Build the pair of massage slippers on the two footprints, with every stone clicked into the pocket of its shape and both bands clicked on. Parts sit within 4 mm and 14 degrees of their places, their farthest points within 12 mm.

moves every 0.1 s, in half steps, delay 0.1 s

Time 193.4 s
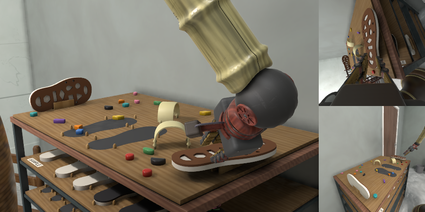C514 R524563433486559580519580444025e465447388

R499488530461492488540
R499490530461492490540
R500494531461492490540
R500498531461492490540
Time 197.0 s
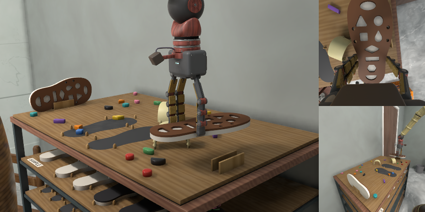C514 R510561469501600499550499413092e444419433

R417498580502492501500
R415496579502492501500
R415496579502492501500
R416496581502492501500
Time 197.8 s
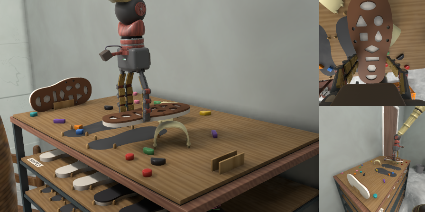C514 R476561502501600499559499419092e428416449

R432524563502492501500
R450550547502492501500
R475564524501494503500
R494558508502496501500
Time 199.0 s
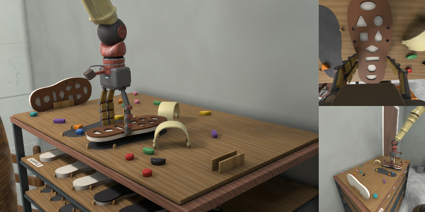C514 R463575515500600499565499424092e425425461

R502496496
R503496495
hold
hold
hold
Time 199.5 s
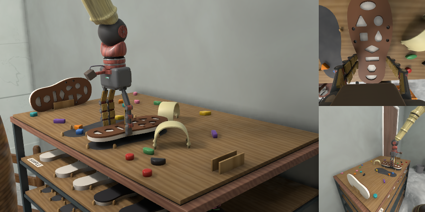C514 R464575515500600499565499424092e425425461

R499504497
R497514496502498501500
R497518496
R499516497
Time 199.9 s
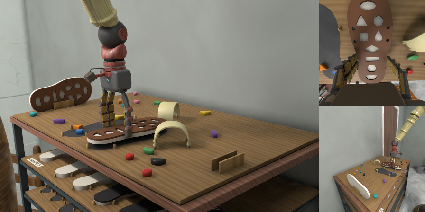C514 R464578515500600500566500425092e426426462

R499512497
R499510497
R501504498501500498500
hold
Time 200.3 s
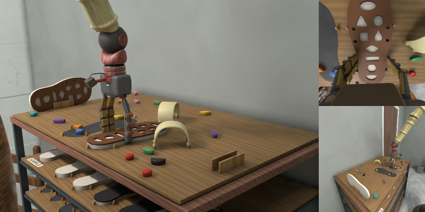C514 R463581515500600500566500425092e427428463

hold
R500496496500500500510
R500498496500500500507
hold
hold
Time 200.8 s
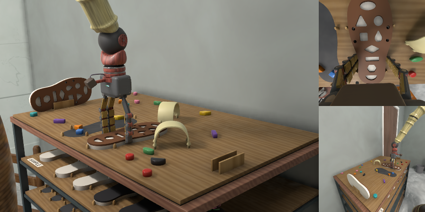C514 R464581515500600500566500425094e427428463

R499496497
hold
hold
hold
hold
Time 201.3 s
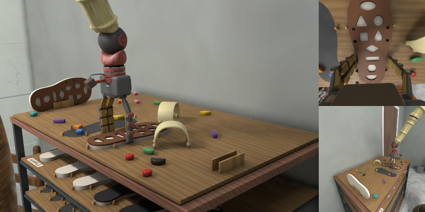C514 R463581515500600500566500425102e427428463

hold
hold
hold
R499470497500498500500
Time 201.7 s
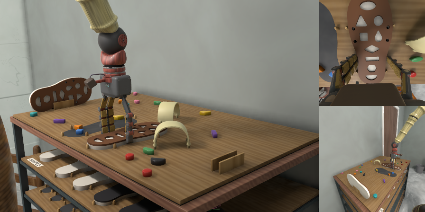C514 R463581515500600500566500425099e427428463

R503444490500494500500
R512434461500484500500
R522448422500476500500
R531466395500472500500
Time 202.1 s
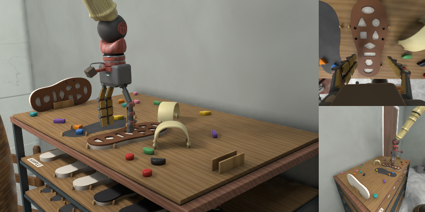C514 R465572510500600500571499430099e425422459

R534480388500472500460
R534494388499472502460
R534502394497472501460
R525512412498476499500
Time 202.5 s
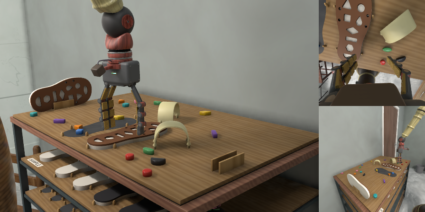C514 R472569488500600501584501446099e427416446

R519518434498482499500
R510516461498490499460
R504508482498494499460
R500500496498498499460
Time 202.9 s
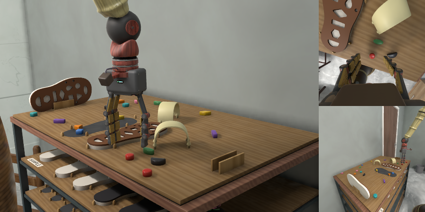C514 R475572476499600501589501455076e430416440

R499498497498500499467
hold
hold
hold
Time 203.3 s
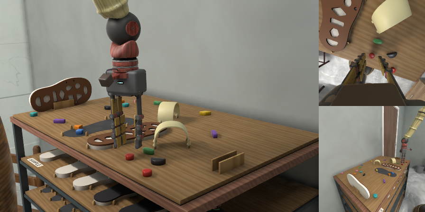C514 R475572476500600500590500456036e430416440

hold
hold
R498498499
hold
R498496499
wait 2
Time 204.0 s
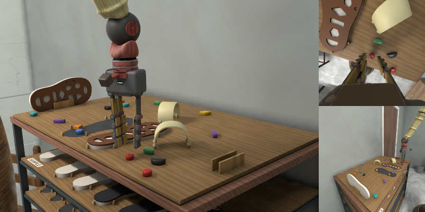C514 R475572476500600500590500456035e430416440

R499514497
R498530499500498500481
R496534498
R500524500
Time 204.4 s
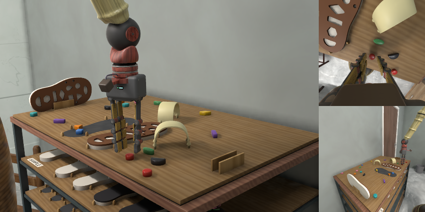C514 R475577476500600499590500457035e432418442

R499512497
hold
hold
R499496497503500499486
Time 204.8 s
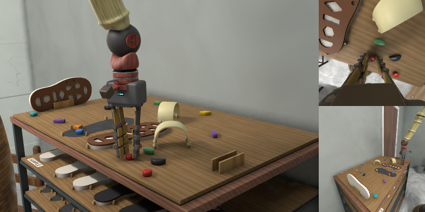C514 R475579476500600499590500457022e433420443

hold
R499494497500500500500
R500476500
R501454507
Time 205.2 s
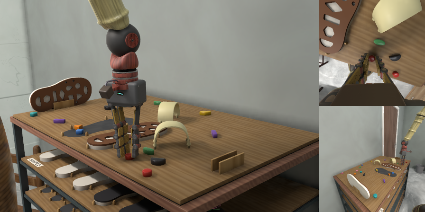C514 R475579476500600500590500457021e433420442

R508444535500498500500
R518446564500496500500
R522458587499494502500
R524466596500494500500
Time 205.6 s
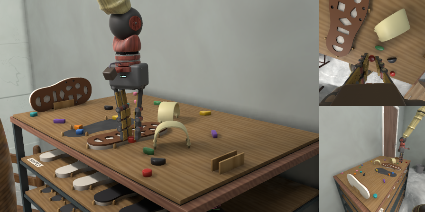C514 R477569485500600500591500459021e430416443

R524470598502494501500
R523472595503494499500
R524486592503494499500
R523508591
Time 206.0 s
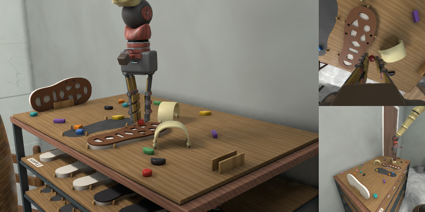C514 R482563506500600499593500463021e432418452

R523526589502496501500
R521536581502494501500
R518534564
R511526545504498497500
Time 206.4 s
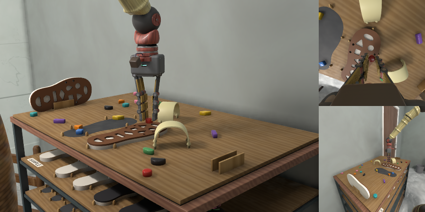C514 R487569524499600499594500466021e436428464

R507514523504498497500
R504504506
hold
R501496498
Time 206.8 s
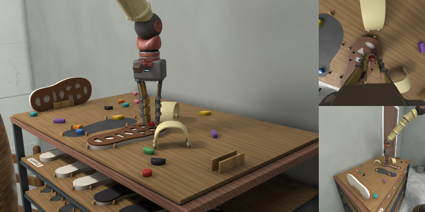C514 R488573529500600500594500467021e438433468

hold
hold
R501504498
R500510496
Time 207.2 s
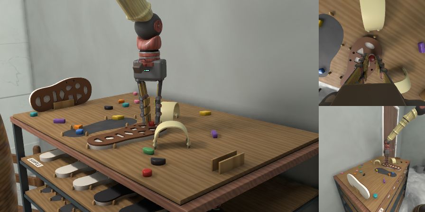C514 R489573529500600500594500467021e438434468

R500514496
R500512496500500500500
R499514497
R499514497
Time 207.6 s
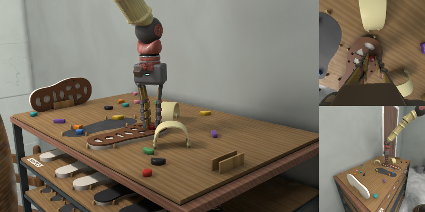C514 R489576529500600500594500467021e439435469

R499500497
R499488497
R499486497
R501486498
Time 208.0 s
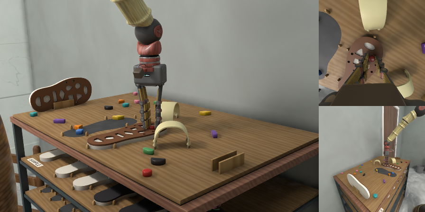C514 R489576529500600500594500467021e439436469

hold
R500492496
hold
hold
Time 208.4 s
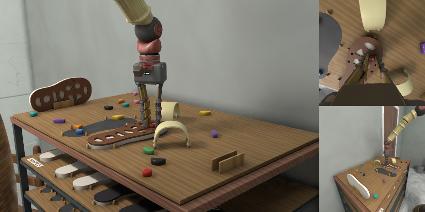C514 R489575529501600500594500467021e439435469

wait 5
R500502496500500500510
R500508496500500500506
R500508496
hold
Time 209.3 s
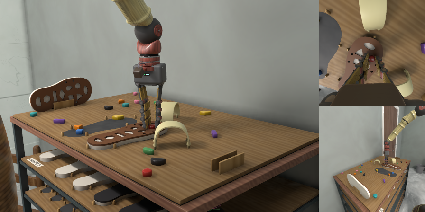C514 R489576529500600500594500467021e439436469

hold
hold
hold
hold
R502474496
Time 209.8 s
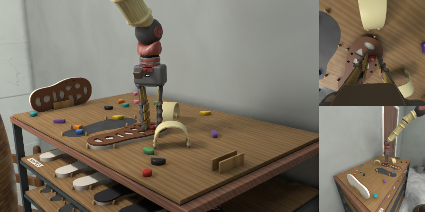C514 R489577529500600500594500467027e439436469

R510456494500498500500
R544454488500490500500
R577472479499482502500
R600484477499478502500
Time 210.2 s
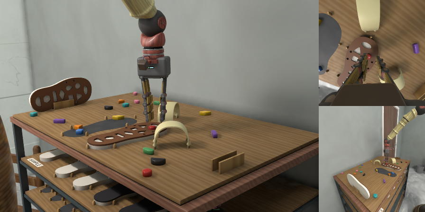C514 R494570527501600500596499471027e439433467

R605492476500478500500
R602496474501478498500
R599498475501478498500
R595502475501480498500
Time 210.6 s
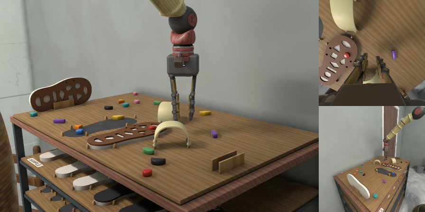C514 R515569523500600500599500487027e450439465

R589508477501480498500
R573512482501484498500
R554512486501488498500
R529506492501492498500
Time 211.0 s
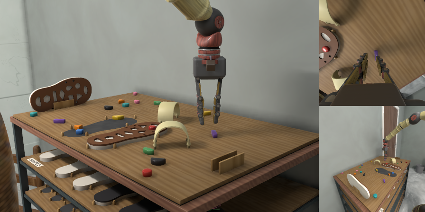C514 R533571519499600500600501499027e460448463

R512502494
R501498498
hold
hold
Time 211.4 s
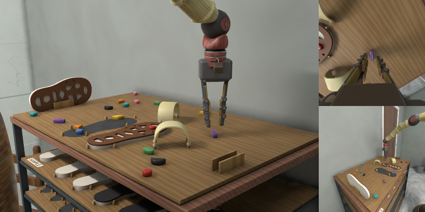C514 R536572518500600500600500502027e463451462

hold
hold
R497496501
hold
hold
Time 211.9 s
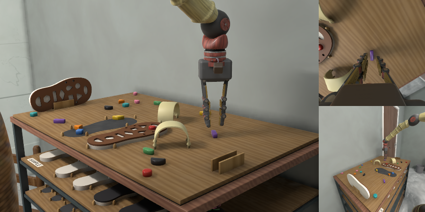C514 R536572519500600500600500502027e463451463

hold
R498512499
R498528499500500500481
R496534498
R498524499
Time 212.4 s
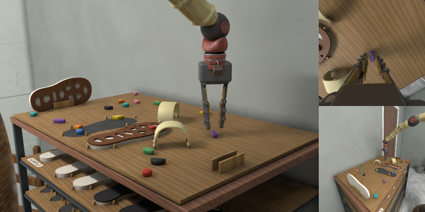C514 R536576519500600500600500502027e463453463

R498510499
hold
R498496499
R496498498500500500494
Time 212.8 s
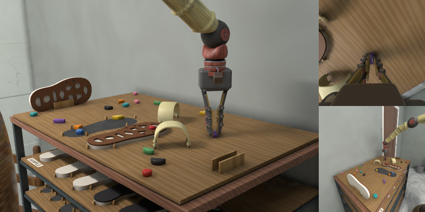C514 R536579519500600500600500502013e464455464

hold
R498492499
R498472499500498500500
R490450497500496500500
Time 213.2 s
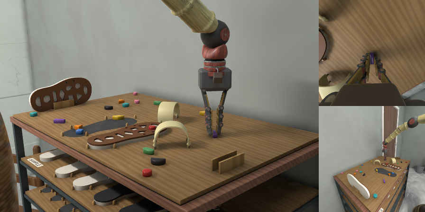C514 R536579519500600500600500502012e464455464

R460444496500486500500e474462499
R423454494500478500500e459450498
R399468493498472499500e447448499
R393472497498472499500
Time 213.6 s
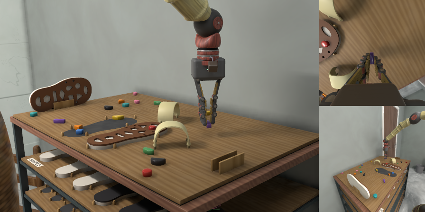C514 R528571518500600500599500511012e458445462

R389484495499470502500
R390488493499470502500
R390492493499470502500
R390498493499472502500
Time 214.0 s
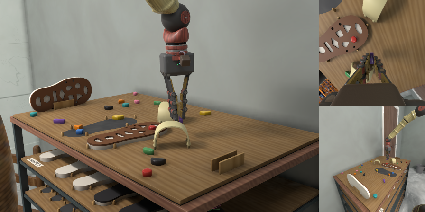C514 R506567518501600500595499531012e445432461

R390504493499472502500
R393508492499472502500
R395512491501472503500
R402514492501474503500
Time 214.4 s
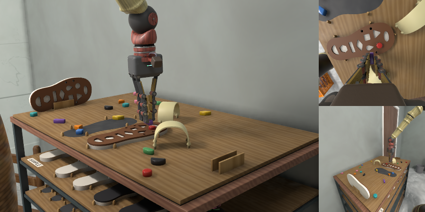C514 R483568516501600500587499550012e433425460

R421518493499478502500
R443518494499482502500
R469512496
R487506496501496503500
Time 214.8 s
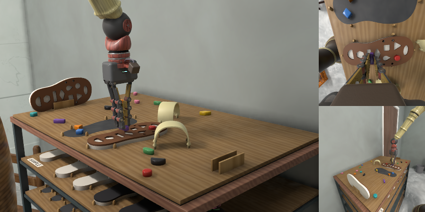C514 R466572516501600500577500563012e426423461

R495500497
hold
R499496497
hold
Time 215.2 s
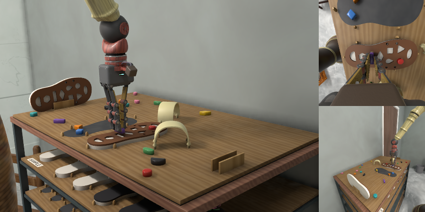C514 R464573516500600500576500565012e426423461

hold
hold
R502496496
hold
R502496496
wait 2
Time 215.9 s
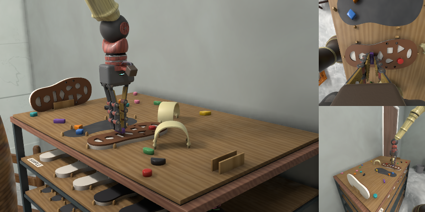C514 R465573515500600500576500565012e426423461

hold
R500502496
R501508494
R501512494
R499512497
R499514497
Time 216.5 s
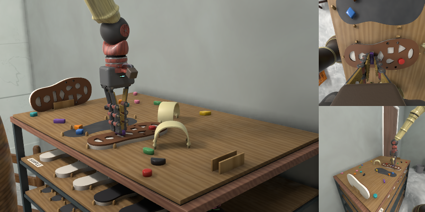C514 R465575515500600500576500565012e426424461

R499514497501500498500
R501500498
R499488497
R501484498
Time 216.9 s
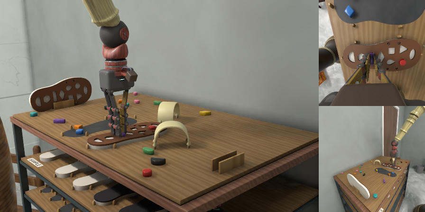C514 R465577515500600500576500565012e427426462

hold
hold
R500494496
hold
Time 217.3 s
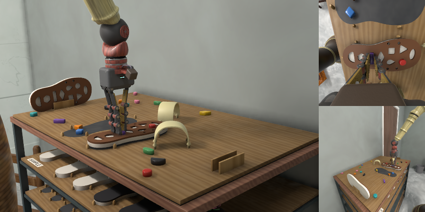C514 R465575515500600500576500565012e426425462

hold
hold
R499502497500500500510
R499508497500500500506
R499508497
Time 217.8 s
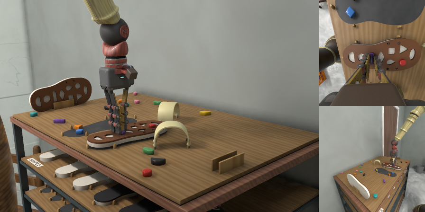C514 R465576515500600500576500565012e426425462

R501500498
hold
hold
hold
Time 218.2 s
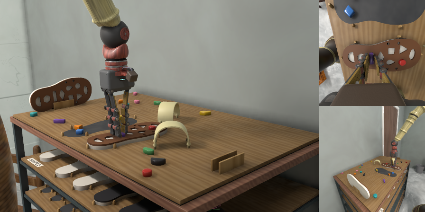C514 R465577515500600500576500565018e427425462

hold
R503472493500498500500
R509450482500494500514
R529448450500482500500
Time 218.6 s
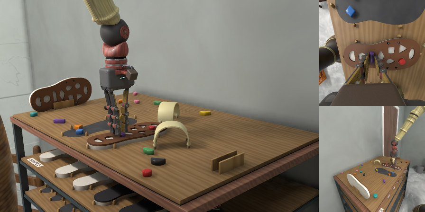C514 R465574515500600500575500566018e426425462

R546468414500472500500
R558480395500466500500
R560482394500466500500
R560488396500466500500
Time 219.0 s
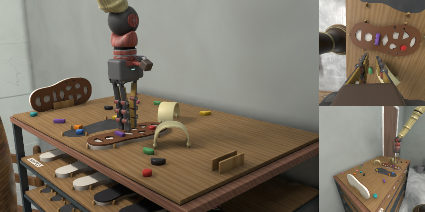C514 R475568498500600500561500579024e428418451

R561496398498466499500
R558510399498466499500
R555520405498466499500
R544524419498472499500
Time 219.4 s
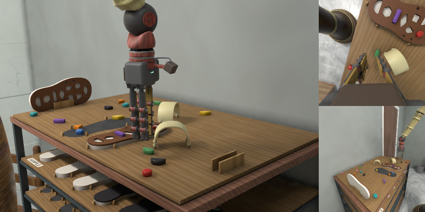C514 R487568478500600501541499591032e434416441

R533522441498478499500
R519512465
R508504484499494497500
Re500512500
